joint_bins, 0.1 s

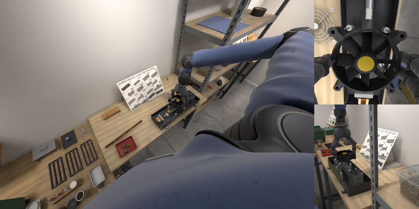R joints 89 68 -112 123 -71 -13 -51, 546 -423 1008, 1 0 -100, -97 -23 -1, 111, tips 0 -70 177, 15 64 178, -15 64 178. Torso joints 919. Base. Head -24 55. Camera 119 -40 1724, 53 -23 -82, -41 -91 -1

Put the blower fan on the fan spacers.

128 128 127 128 129 127 128 162 128 128 128 128 128 128 128 128 128 128 128 128 128 128 128
